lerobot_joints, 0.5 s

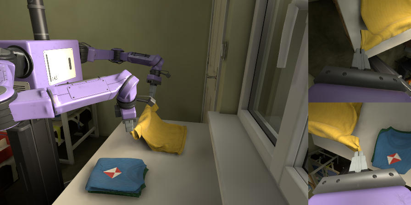R joints 70 48 107 100 -57 -99 -126, 496 -139 912, -8 33 -94, 41 -85 -33, 2. L joints 75 68 100 97 -47 -98 -148, 495 303 913, -7 -33 -94, -40 -86 33, 2. Torso joints 745. Base. Camera 723 -786 1258, -18 93 -33, 98 20 1
{"right_j1.pos": 69.5, "right_j2.pos": 48.2, "right_j3.pos": 107.0, "right_j4.pos": 100.3, "right_j5.pos": -56.8, "right_j6.pos": -98.7, "right_j7.pos": -125.6, "right_grip.pos": 2, "left_j1.pos": 75.2, "left_j2.pos": 67.9, "left_j3.pos": 100.1, "left_j4.pos": 96.7, "left_j5.pos": -46.8, "left_j6.pos": -98.5, "left_j7.pos": -147.7, "left_grip.pos": 3, "t1.pos": 744.8, "forward.pos": 0.0, "left.pos": 0.0, "turn_left.pos": 0.0}

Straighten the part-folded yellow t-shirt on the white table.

{"right_j1.pos": 66.7, "right_j2.pos": 44.8, "right_j3.pos": 107.1, "right_j4.pos": 93.9, "right_j5.pos": -60.3, "right_j6.pos": -96.7, "right_j7.pos": -130.2, "right_grip.pos": 0, "left_j1.pos": 72.9, "left_j2.pos": 63.5, "left_j3.pos": 99.0, "left_j4.pos": 90.2, "left_j5.pos": -49.5, "left_j6.pos": -95.3, "left_j7.pos": -152.0, "left_grip.pos": 6, "t1.pos": 744.1, "forward.pos": 0.0, "left.pos": 0.0, "turn_left.pos": 0.0}
